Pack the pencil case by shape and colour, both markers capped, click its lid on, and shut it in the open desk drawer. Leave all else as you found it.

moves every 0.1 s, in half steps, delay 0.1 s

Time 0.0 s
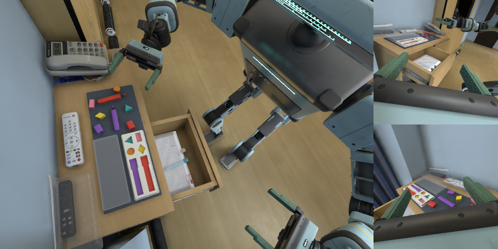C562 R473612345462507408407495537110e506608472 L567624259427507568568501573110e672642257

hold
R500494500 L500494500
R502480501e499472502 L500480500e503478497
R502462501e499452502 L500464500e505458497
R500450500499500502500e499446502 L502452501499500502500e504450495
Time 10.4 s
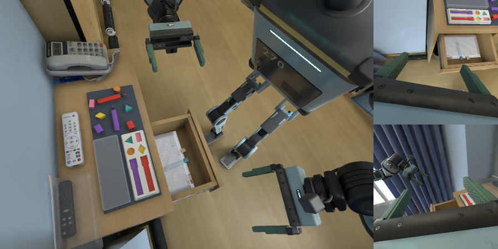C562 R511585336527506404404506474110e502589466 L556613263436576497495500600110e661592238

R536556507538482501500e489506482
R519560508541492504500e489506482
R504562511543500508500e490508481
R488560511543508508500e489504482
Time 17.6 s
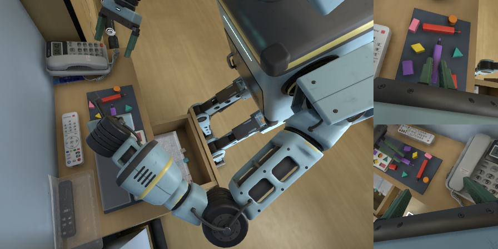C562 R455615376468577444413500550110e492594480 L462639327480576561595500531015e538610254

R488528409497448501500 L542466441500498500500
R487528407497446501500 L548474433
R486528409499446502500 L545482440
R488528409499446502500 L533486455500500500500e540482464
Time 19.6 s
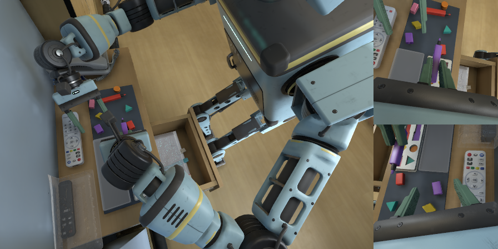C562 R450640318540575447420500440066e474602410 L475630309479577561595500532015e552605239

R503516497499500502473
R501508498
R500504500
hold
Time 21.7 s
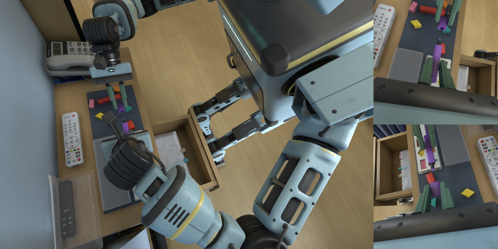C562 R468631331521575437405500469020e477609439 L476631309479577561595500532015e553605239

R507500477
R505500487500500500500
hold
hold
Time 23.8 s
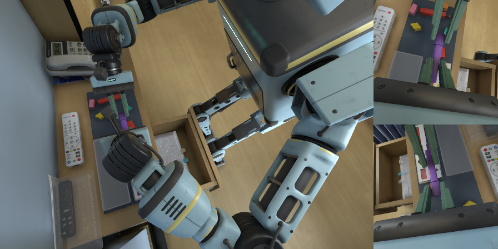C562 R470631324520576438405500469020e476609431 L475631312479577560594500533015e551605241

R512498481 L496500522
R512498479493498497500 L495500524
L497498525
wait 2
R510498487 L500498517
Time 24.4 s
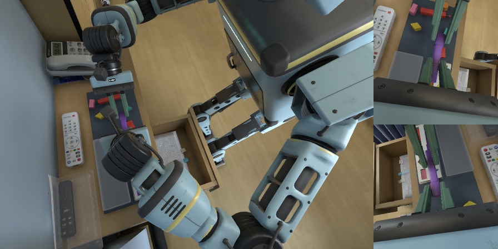C562 R470631324521576438405501469020e476609431 L475631312479578559594500533015e550605241

R507498494496500500500 L503498510506502502500
R504500501 L503500503504502501500
R500500504498500499500 L503500497
R499502504 L502500494501500498500
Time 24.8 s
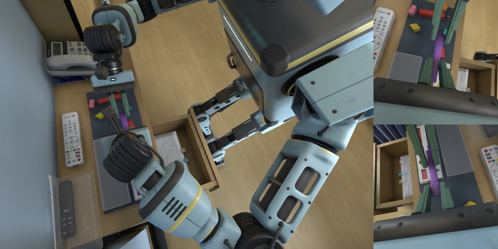C562 R471631324521575437405500469020e476609432 L475631312479577561595501532015e551605240

hold
hold
hold
L500500500500500500500
hold
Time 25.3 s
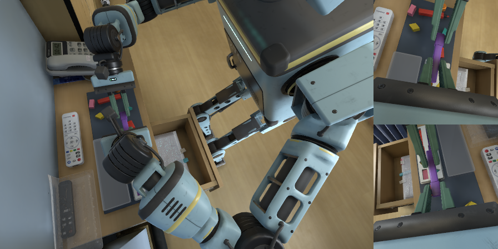C562 R471631324521574437405500468020e476609432 L475631312480577561595500532015e551605240

hold
hold
L500500500
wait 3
R499500502
L501500498500500500510
hold
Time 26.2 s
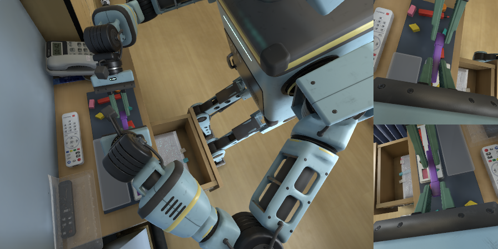C562 R471631324521575437405500468020e476609432 L475631313480577561595500532015e551605241

hold
hold
L504490491
L510474474
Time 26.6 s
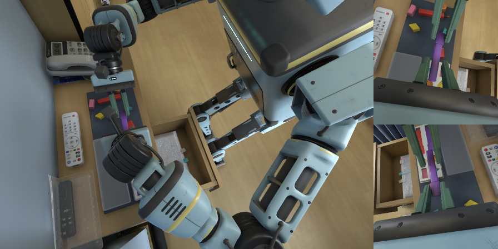C562 R470631325521575437405500469020e476609433 L475631313480577561595500532025e551605241

R504500489 L516468463500494500500
R511502466 L522474461500486500500
R518504443 L530480456500480500500
R525506426 L538476446500472500500
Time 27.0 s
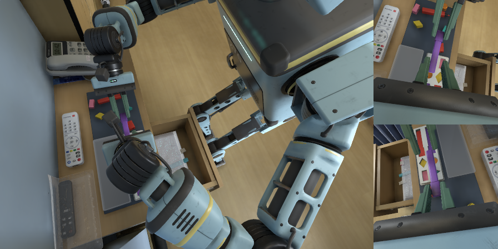C562 R471631321521574437405500469020e476609429 L479625306476577559593500537025e556602236

R528506417 L543474440502468501500
R527506414 L544472438502466501500
R527508416 L544472438501466498500
R527510416 L544472438501468498500
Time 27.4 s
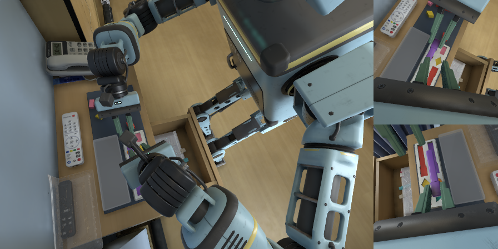C562 R477633304521575437405500468020e477609413 L488620293463576553582500557025e573596228

R522518433 L538476446500472500500
R512530464 L529482458500478500500
R503528486 L517488474500486500500
R501514498 L506496490
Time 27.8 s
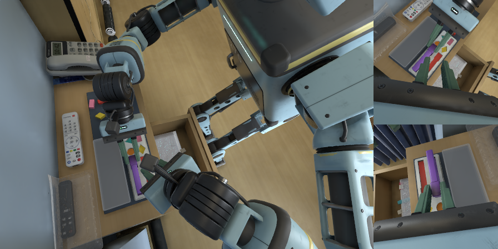C562 R482637290521575437405500469020e480609400 L496614281453577543568500574025e590587224

R500504500
L500500500
hold
hold
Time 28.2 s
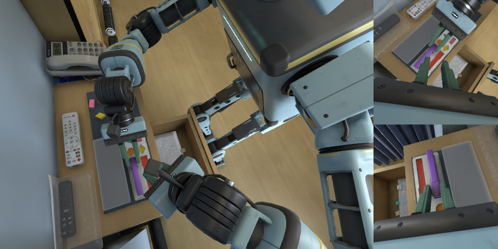C562 R482639289521575437405500469020e481610400 L497614279452577542566500575025e592585223

R499504502
R499510502502500501500
R499512502
R500510500
R498506499
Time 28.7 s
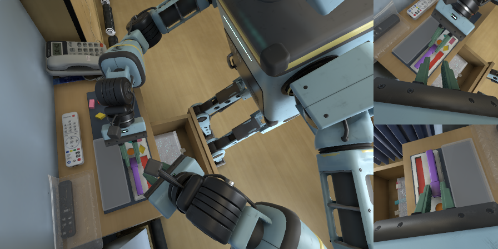C562 R482641290521575438405500469020e481611400 L497614280452577542566500575025e592585223

R498504499
hold
R500504500
hold
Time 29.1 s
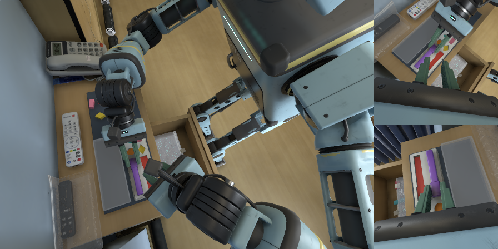C562 R482642289521575438405500469020e481611400 L497614280452577542566500575025e592585223

hold
R500500500
hold
R500500500500500500511
hold
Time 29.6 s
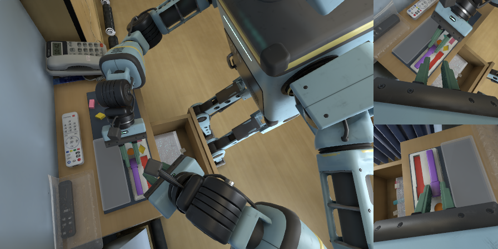C562 R482642290521575437405500469021e481611400 L497614280452577542566500575025e592585223

hold
hold
R500498500
R501478503
R499458508500498500500
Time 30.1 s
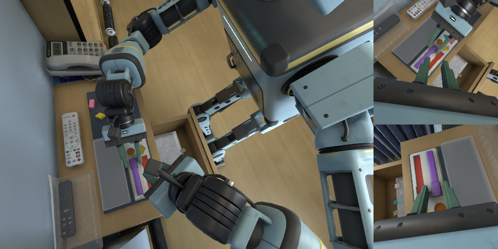C562 R482642290521575438405500469031e481611400 L497614280452577542566500575025e592585223

R492460538498494499500
R485474571494488498500
R480488589494484498500
R481496591495484496500
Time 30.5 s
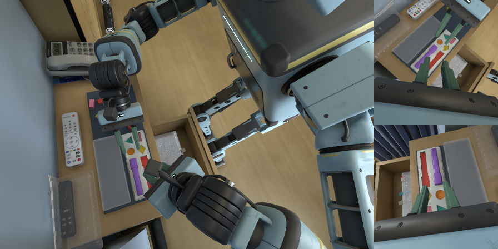C562 R479634300525573437407500463031e478610408 L497614280452577542566500575025e592585223

R481500592495484496500
R482500590494484498500
R483498575496486499500
R488498553497490497500
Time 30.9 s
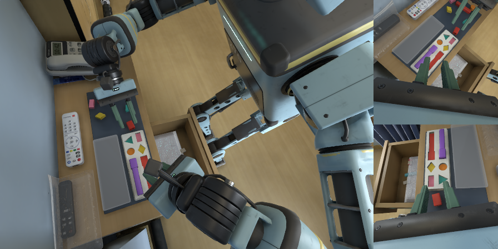C562 R475634320534570437412500452031e477611426 L497614280452577542566500575025e592585223

R495500528
hold
R500500500
hold
R499502497
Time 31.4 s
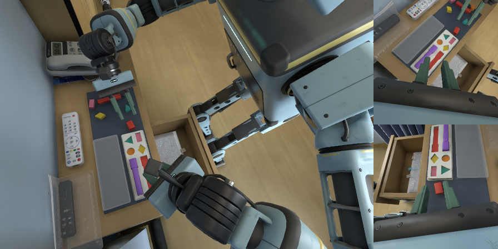C562 R474633325537569438414500449031e477612432 L497614280452577542566500575025e592585223

R501520492
R505540487500498500500
R508544486
R504536489
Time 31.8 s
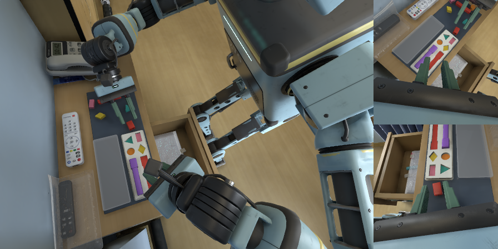C562 R475639323537569438414501449031e478613430 L497614280452577542566500575025e592585223

R503522493
R501512496
hold
hold
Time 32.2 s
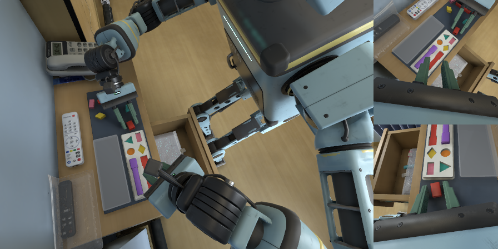C562 R475643322537569438414500449031e480616429 L497614280452577542566500575025e592585223

hold
R499500502500500500469
hold
hold
hold
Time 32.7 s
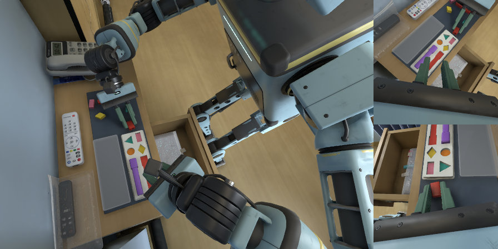C562 R475643322537569438414500449020e480616429 L497614280452577542566500575025e592585223

R500490500 L493504508499496497500
R500466504500502500500 L479510526498486495500
R494450521500508500500 L465516546495478490500
R482450551500520500500 L453520561493470484500
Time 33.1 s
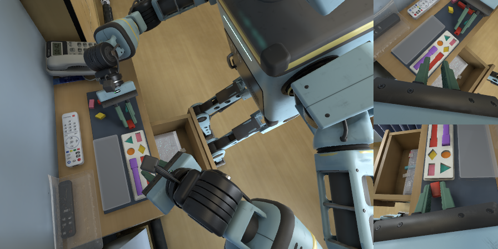C562 R475640323537569438414500449020e479615430 L495615282451578539562499578025e587588224

R473456575500528500500 L444522571491464484500e369542539
R471460585500532500500 L443524574491462484500
R472464588500532500500 L446524573491462484500
R472466588500532500500 L446524571493462484500
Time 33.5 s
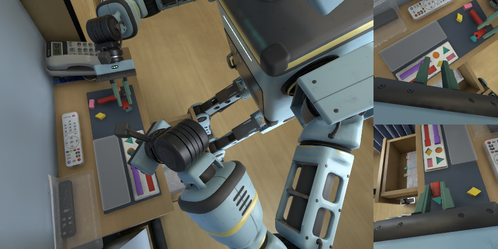C562 R470630337524570432406500467020e480610446 L483620297453585523541498591025e560598232

R470466587500534500500 L446522573493462484500
R470466587500534500500 L447524574496462483500
R472466588500532500500 L449524575498464482500
R472466588500532500500 L449522575500464483500
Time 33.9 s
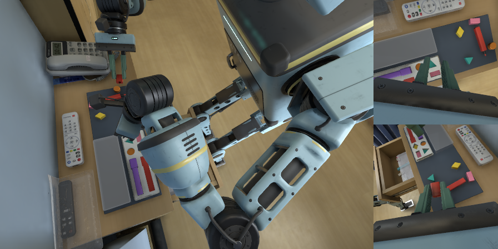C562 R463622357505570428400500493020e486604467 L471625313460592506512499599025e535601251

R469466589500534500500 L449522577503462482500e429484593
R469466589501534498500 L449522577503462482500e436470591
R473468580500530500500 L449522577502464484500e445474597
R480476563500522500500 L449522577504464484500
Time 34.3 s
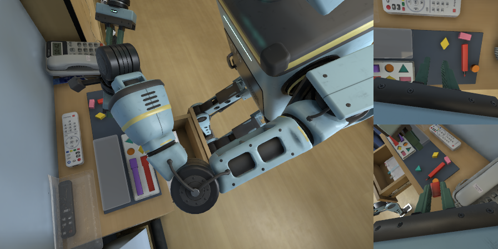C562 R457615377487570430402500519020e496594484 L460630330474596497483499599025e519598272

R487484540500514500500 L453520570504468484500
R493494517500506500500 L462514554504474489500
L475510535502484494500
L490504515501494498500
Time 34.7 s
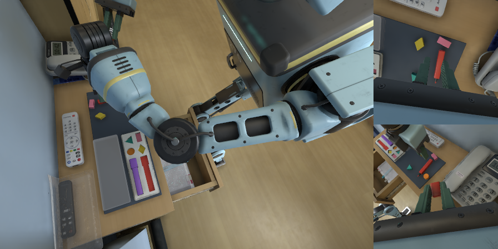C562 R453611387478570432405500530020e501588491 L450634345487599494460500592025e510594294

hold
hold
hold
L499524497500498500503
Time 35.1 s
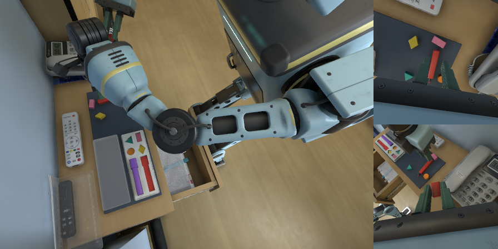C562 R453611386478570432405500530020e501588491 L449635346488599494457501590025e510593297

L497544497
L497544497
L498534499
L498522499
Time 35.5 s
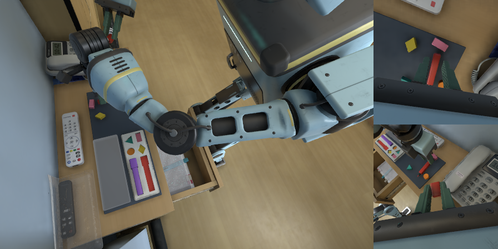C562 R453611386478570432405500530020e501588491 L448642346488599493456501590028e511596297

L500510500
L500504500
hold
hold
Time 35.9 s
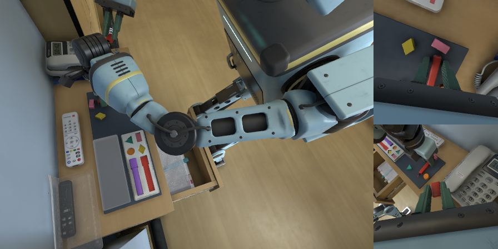C562 R453611386478570432405500530020e501588491 L448645346488599493457501590028e511598298

hold
L500500500502500501472
hold
L500500500500500500500
hold
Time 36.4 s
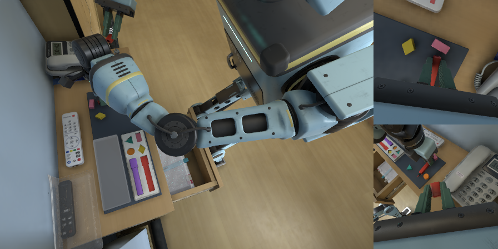C562 R453611386478570432405500530020e501588491 L448645346488599494457500590015e511598297

R504504489 L501486498
R512510470 L502462494500498500500
R522518450 L509454471500486500500
R528526434 L519466434500468500500
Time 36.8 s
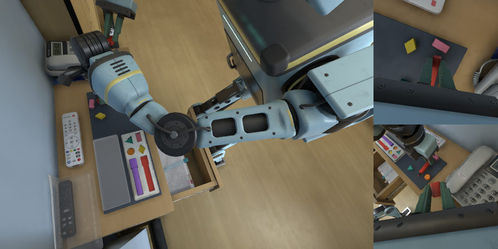C562 R455612383478570432405500530020e500590489 L448641345488599494456500590015e511596296

R532530424 L528480408500458500500
R532528423e463546440 L530488400501454498500e520490409
R532528423 L532490401501454498500e521464403
R532528423498500499500 L532488401500454500500e527466410
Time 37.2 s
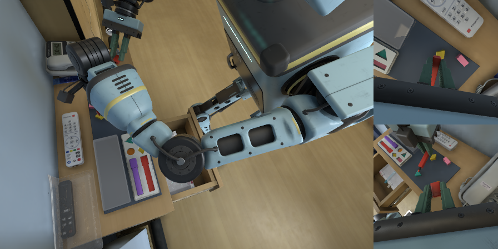C562 R461618367478570432405500530020e492600477 L454636328490599491432500573015e514596281

R532530423 L532490401500452500500e533470416
R532530424 L532492403501452498500e536474424
R532530424 L528490417501460498500e533474438
R532528424 L524492445500470500500e523478457
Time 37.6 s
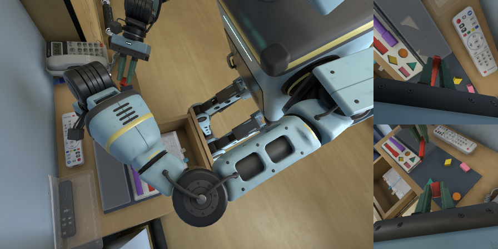C562 R468625350479569431405500530020e486611461 L461634306493599488410500545015e521589262

R528524429 L519496479500480500500
R520520439 L515500512
R507512449 L509500527
R496504460 L506500524
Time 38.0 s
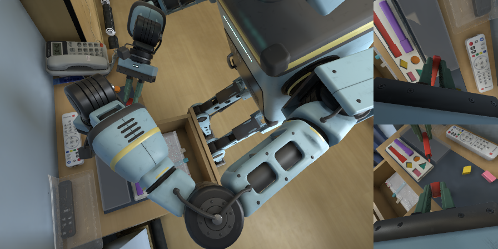C562 R474630334478570432405500530020e485618445 L465632300496599487405500530015e525586256

R491500468 L504500512
R494500478
R496500488
R499500497
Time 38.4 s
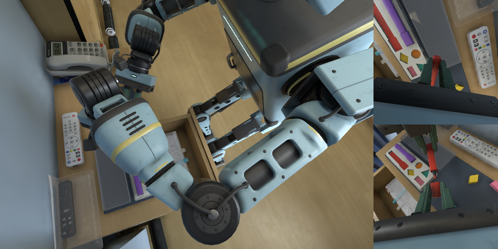C562 R473631327478570432405500530020e483620438 L466633303496599487405500530015e524587257

hold
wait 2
R498500499 L502500501
R496500499 Le499486497
R497500497 L501498503
